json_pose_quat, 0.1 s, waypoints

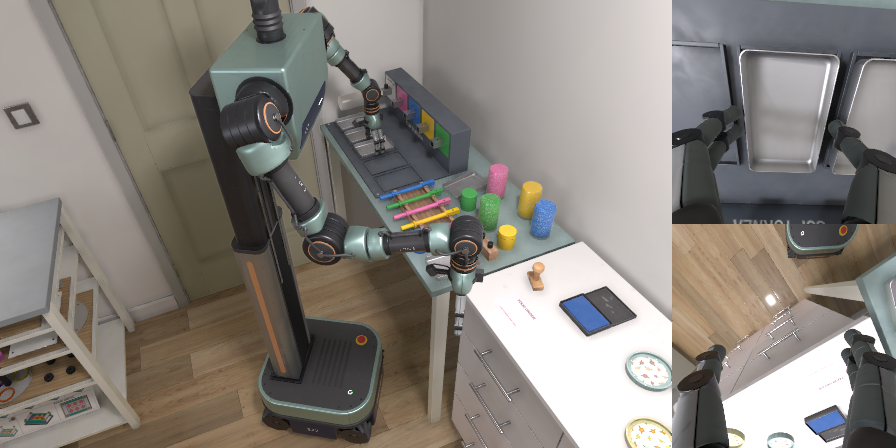R 508 -246 989, 0 0 -100, 0 100 0, 126, tips 0 -75 146, 12 74 147, -12 74 147. L 148 625 874, 0 1 -100, -53 85 1, 97, tips 0 59 145, 12 -56 147, -12 -56 147. Base. Camera 480 -1044 1976, -23 71 -66, 97 22 -10
{"right": {"position": [0.508, -0.246, 0.989], "rotation": [0.001, 0.000, -1.000, 0.000], "gripper": 0.126, "thumb": [0.000, -0.075, 0.146], "index": [0.012, 0.074, 0.147], "middle": [-0.012, 0.074, 0.147]}, "left": {"position": [0.148, 0.625, 0.874], "rotation": [0.001, -0.276, 0.961, 0.005], "gripper": 0.097, "thumb": [0.000, 0.059, 0.145], "index": [0.012, -0.056, 0.147], "middle": [-0.012, -0.056, 0.147]}, "base": [0.000, 0.000, 0.000]}

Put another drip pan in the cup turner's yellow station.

{"right": {"position": [0.508, -0.247, 0.989]}, "left": {"position": [0.153, 0.624, 0.891], "gripper": 0.101, "thumb": [0.000, 0.060, 0.145], "index": [0.012, -0.058, 0.146], "middle": [-0.012, -0.058, 0.147]}, "base": [0.000, -0.001, 0.000]}
